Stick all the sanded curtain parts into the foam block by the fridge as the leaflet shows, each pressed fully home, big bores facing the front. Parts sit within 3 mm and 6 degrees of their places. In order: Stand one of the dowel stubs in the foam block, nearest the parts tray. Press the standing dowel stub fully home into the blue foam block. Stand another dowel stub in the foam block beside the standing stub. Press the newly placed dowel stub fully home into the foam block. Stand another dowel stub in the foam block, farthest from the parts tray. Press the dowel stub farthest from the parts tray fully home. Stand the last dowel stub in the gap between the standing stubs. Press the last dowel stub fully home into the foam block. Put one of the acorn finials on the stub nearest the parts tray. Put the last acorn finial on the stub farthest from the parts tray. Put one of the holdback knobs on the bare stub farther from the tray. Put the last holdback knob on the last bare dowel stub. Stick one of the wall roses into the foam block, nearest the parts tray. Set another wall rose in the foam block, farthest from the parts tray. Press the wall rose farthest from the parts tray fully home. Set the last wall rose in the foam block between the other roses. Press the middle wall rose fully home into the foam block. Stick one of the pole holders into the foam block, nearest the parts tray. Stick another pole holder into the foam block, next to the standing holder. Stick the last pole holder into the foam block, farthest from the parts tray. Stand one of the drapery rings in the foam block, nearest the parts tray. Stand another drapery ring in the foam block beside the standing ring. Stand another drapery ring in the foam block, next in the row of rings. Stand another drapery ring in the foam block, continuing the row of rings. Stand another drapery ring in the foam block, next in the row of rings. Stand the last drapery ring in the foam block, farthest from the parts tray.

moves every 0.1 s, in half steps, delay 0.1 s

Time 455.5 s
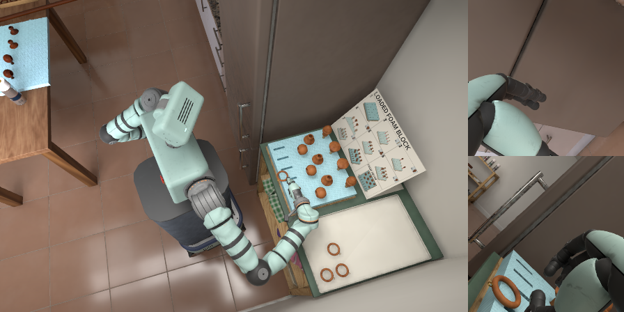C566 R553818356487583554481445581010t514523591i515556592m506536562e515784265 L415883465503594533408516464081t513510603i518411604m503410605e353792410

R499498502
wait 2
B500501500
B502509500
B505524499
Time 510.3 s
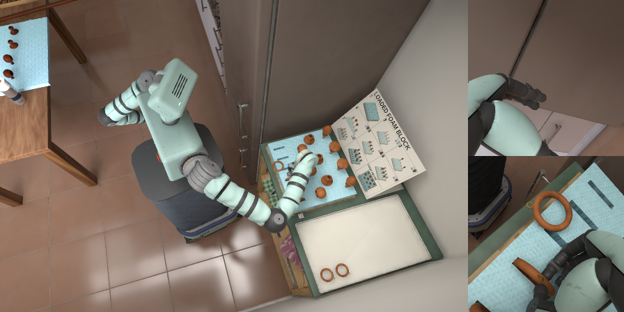C566 R561830369506589454473546585001t515529590i515549592m506536562e531776308 L409883488503594533408516464081t513510603i518411604m503410605e347792434

Rt500502499
Rm500500497
hold
Rm500500497
hold
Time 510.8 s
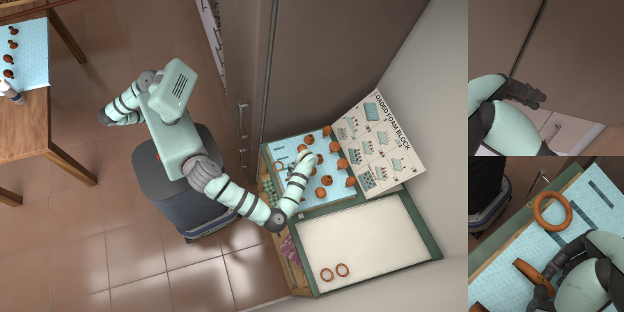C566 R561830370506589454473546585000t515529590i516547592m506537558e531776308 L409883488503594533408516464081t513510603i518411604m503410605e347792434

R499494502493500504500
R501492504487500506500
R501496504491500504500
R499504502
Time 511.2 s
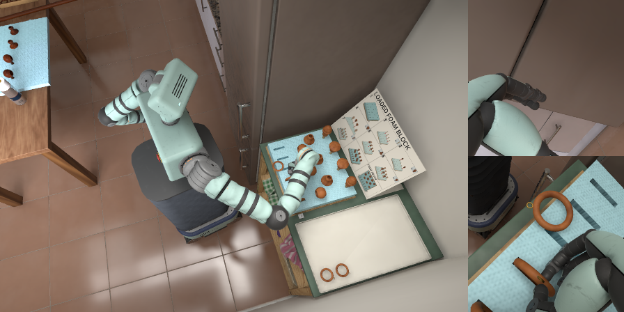C566 R561830370504586449471550582000t515529590i516547591m506537556e533775311 L409883488503594533408516464081t513510603i518411604m503410605e347792434

R498504501
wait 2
Rt500501500i500499500
Rt501500500i500500501
R498496501t500499500i500501500
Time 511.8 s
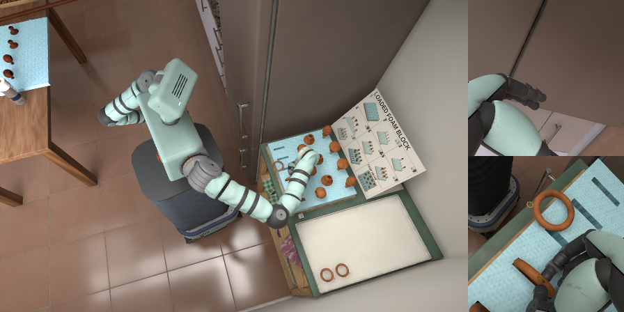C566 R561831370503586448471550582001t514528590i516547592m506537556e533775312 L409883488503594533408516464081t513510603i518411604m503410605e347792434

Rt500498500i500502500
Rt500498500i500503499
Rt500497500
Rt500495500i499507500m500500502
Rt500497500m500500504
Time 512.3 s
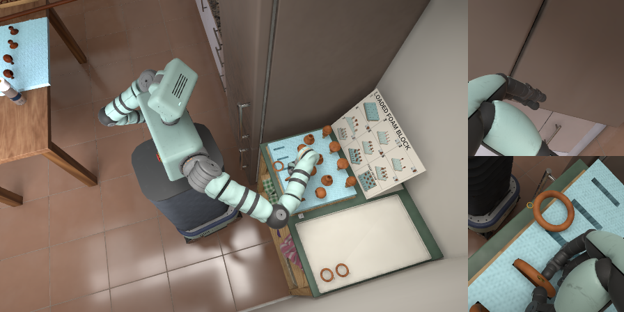C566 R561831370503586448471550582005t515526590i516550591m506537556e533775312 L409883488503594533408516464081t513510603i518411604m503410605e347792434

Rm500500505
hold
hold
Rm500500501
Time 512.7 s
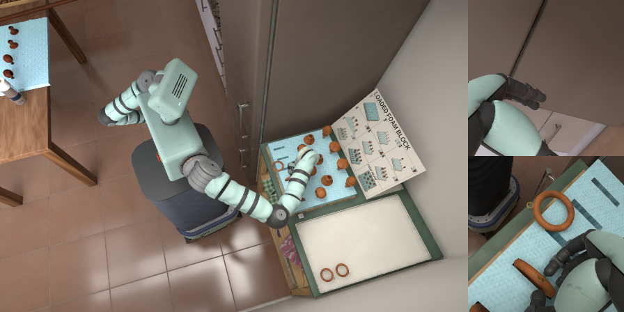C566 R561831370503586448471550582011t515523590i515556592m506536561e533775312 L409883488503594533408516464081t513510603i518411604m503410605e347792434

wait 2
R498488507
R497474513
R494460516507504502500
R490452515518510506500
